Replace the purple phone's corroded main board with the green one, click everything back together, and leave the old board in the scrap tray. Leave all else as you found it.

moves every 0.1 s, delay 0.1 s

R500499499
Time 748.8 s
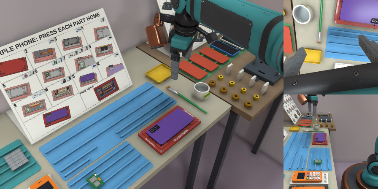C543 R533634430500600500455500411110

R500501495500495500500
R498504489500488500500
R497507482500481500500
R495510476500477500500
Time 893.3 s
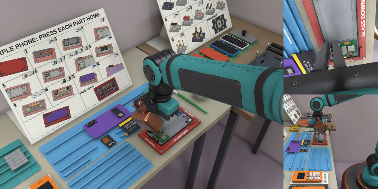C543 R515669399500600500567500426010

hold
R500499500500500500497
hold
hold
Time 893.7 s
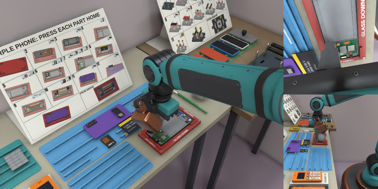C543 R515669399500600500567500426000

R501501499
R501504499
R501508499
R501511499
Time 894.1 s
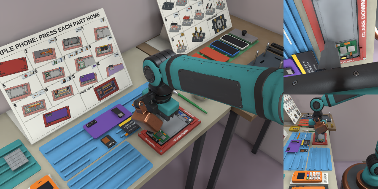C543 R515670399500600500567500426000

R501513499
R501513499
R501509499
R501503499
R501500499
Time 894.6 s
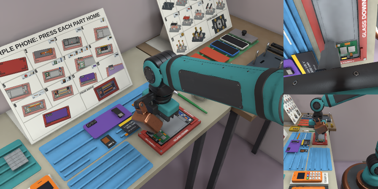C543 R515670399499600500567501426000

hold
hold
R501500499
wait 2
R500497499500502500500
R500493499500505500500
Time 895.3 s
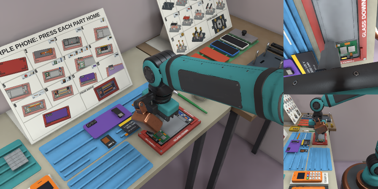C543 R515670399500600500567500426000

R497491500500512500500
R494491501500517500500
R492493502500521500500
R490495502500523500540
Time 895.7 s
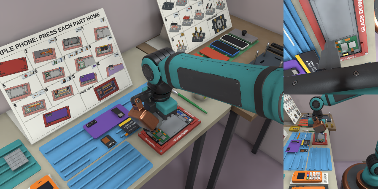C543 R513668399500600500555500417000

R490496502500524500540
R489496501500524500540
R489497501500524500540
R489497502500524501540
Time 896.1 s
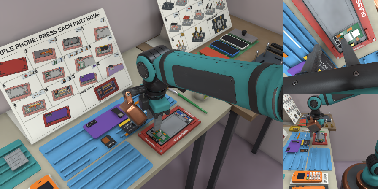C543 R510667400500600500532500405063

R489498502500524501521
R489498502500524501500
R489498502500523500500
R489498502500523500500
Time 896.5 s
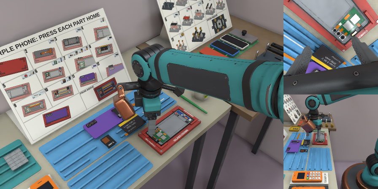C543 R507667401500600500510500401084

R489499502500523500500
R489499501500524500500
R489499502501524500500
R489499502501524500500
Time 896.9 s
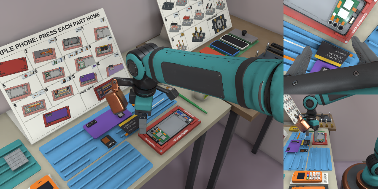C543 R503667402500600500485500401084

R489499502501524500500
R489499502500524500500
R489500501500524500500
R489500501500524501500
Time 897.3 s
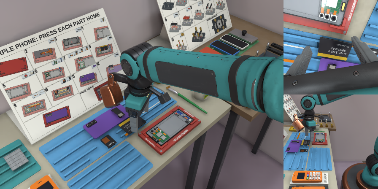C543 R499667403500600500457500410084

R489501501500523501500
R489501502500523501500
R490502502500522500500
R492503502500521500500
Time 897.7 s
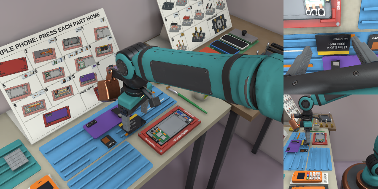C543 R496667403500600500436500423084

R495502501500515500500
R497501500
hold
hold
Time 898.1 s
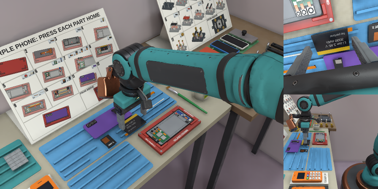C543 R494668404500600500426500432084

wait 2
R501504499
R501508499
R501510499
R500509499
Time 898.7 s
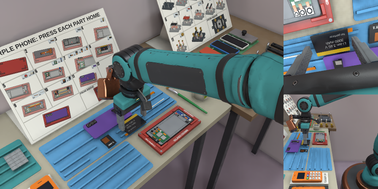C543 R494670404500600500426500432084

R500507499
R500505499
hold
hold
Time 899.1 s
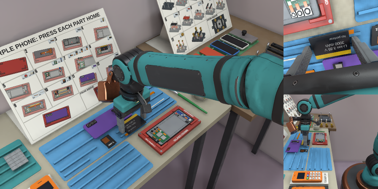C543 R494672404500600500426500432084

hold
R501499499500500500497
hold
R501499499500500500497
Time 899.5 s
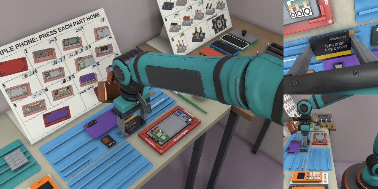C543 R494673404500600500426500432081

hold
R500499500500500500497
hold
hold
hold
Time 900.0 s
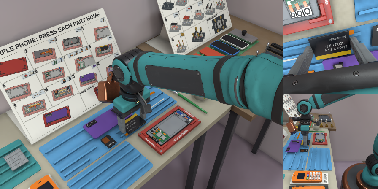C543 R494673404500600500426500432077

R501499499
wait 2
R501495499
R503491499
R510486498
R522484498
R540485496
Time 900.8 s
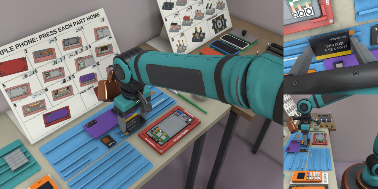C543 R496670404500600500426500432077

R556487496
R565492495
R566496495
R556501495
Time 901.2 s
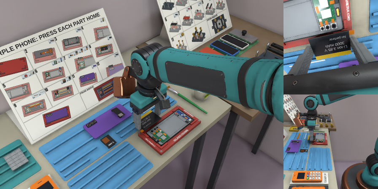C543 R512667403499600499426499432077

R544503496501500499500
R529505497
R518505498
R510504499
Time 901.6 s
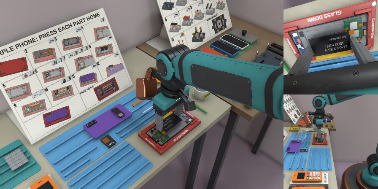C543 R525668401500600500426500432077

R505501499
hold
R501499499
hold
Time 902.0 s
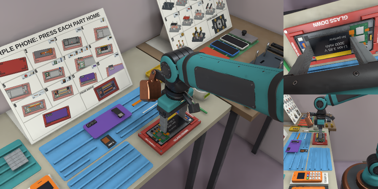C543 R527669401500600500426500432077

hold
R501501499500500500496
R501502499
R501503499500501501500
R500503499
hold
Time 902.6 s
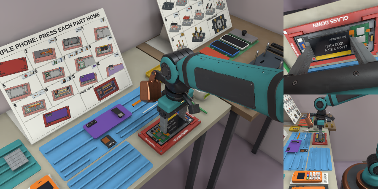C543 R527670401500600500426500433077

R500500499501500500510
R501499499501500500503
hold
R500496498500500500500
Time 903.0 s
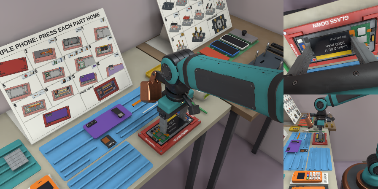C543 R527670401500600501426500433080

R500493499
R500493500
R500494500
R500497500
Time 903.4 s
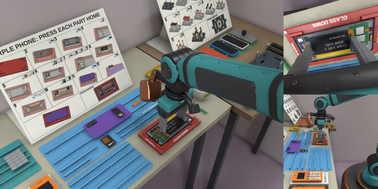C543 R527669401500600501426500433080

R500500500
hold
R500500500500500500470
hold
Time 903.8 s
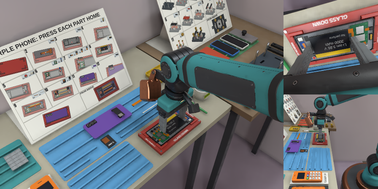C543 R526669402500600500426500433072

hold
hold
R501501499
R501505499
R501509499
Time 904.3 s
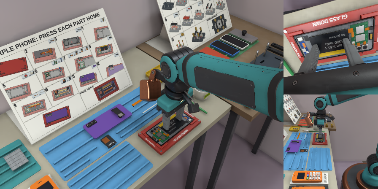C543 R526669402500600500426500433050

R500512499
R500513499
hold
R501509500
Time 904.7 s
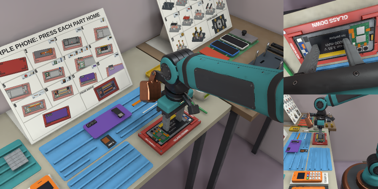C543 R526670402500600501426500433050

R501503500
R501500500
hold
hold
hold
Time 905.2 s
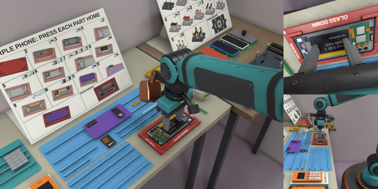C543 R526670402500600500426500433050

R500496500
R499493502502500501500
R494490509504500503500
R488490517506500505500
R479491530507500507500
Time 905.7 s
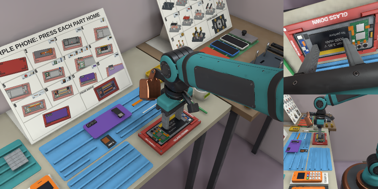C543 R525668404498600503426500433050

R472493541507500507540
R467495549508499507540
R464497553508499507540
R463499553508500508528
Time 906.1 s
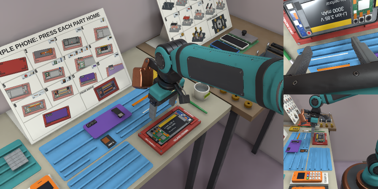C543 R516667418491599511426500433101

R464500552508500508500
R468502546508500508500
R474504538509500508500
R481505527509500508500
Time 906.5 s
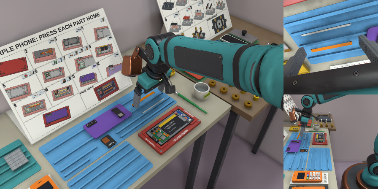C543 R506667433483597518426500433110

R488505518508500507500
R493503509
hold
hold
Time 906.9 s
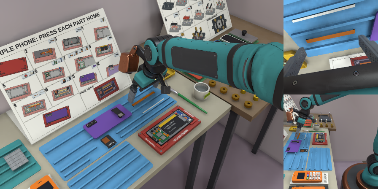C543 R502669438477594525426500433110

hold
hold
R501504498
R501509497
R501511498
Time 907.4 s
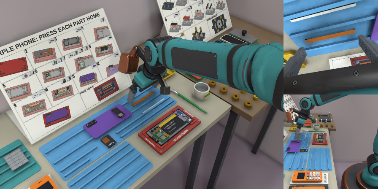C543 R502670438477594525426500433110

R500510499
R499507500
hold
hold
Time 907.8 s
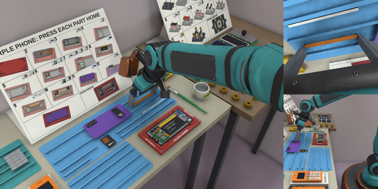C543 R502673438477594525426500433110

R500500499
hold
R500499499501501500497
hold
R501499499500501500497
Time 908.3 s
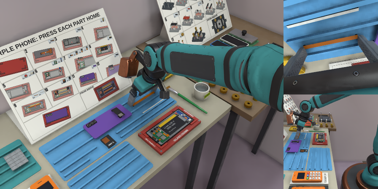C543 R502674438477594526426500433107

R501499499500500500500
hold
R500499499500500500496
R500499499500500500509
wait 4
R501495499
R502491498
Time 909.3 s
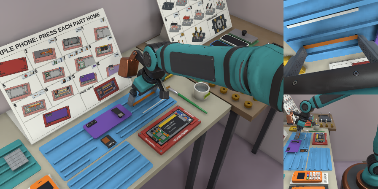C543 R502674438478594525426500433107

R506486492
R512483483
R523483468
R533485455
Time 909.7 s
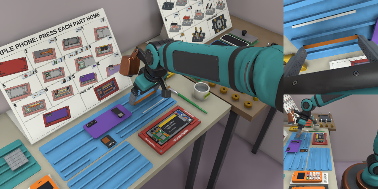C543 R505669434477594525426500433107

R540488445
R543492441
R543496441
R541499444
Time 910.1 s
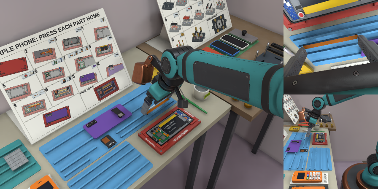C543 R517667417477594526426500433107

R534501453
R526502464
R517503476
R511503485
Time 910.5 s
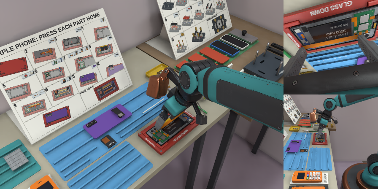C543 R525667405477594526426500433107

hold
R504501496
hold
hold
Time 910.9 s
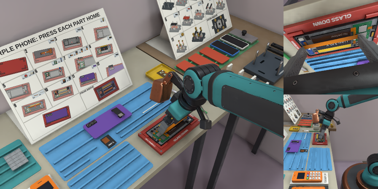C543 R527668402478594525426500433107

hold
R500501499
R500502499
R500503499
R501503500
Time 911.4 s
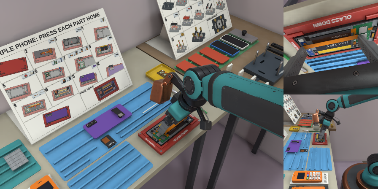C543 R527669402478594525426500433107

hold
R501501499500500500510
hold
R501499499
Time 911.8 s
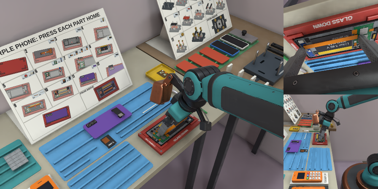C543 R527670402478594525426500433110

R500496500
R501493500499500500500
R501493499496499497500
R502495498492499493500
R503498497489500490500
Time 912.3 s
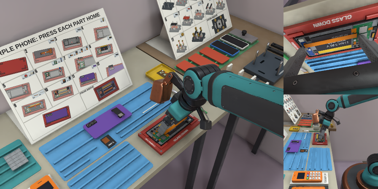C543 R528668402479595523426500433110

R503499497488500488500
R503500497488500489500
R503501497489500489500
R503502497489500490500
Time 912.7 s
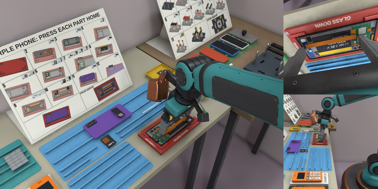C543 R528668401490599511426500433110

R503502497490500490500
R503501497492500493500
hold
hold
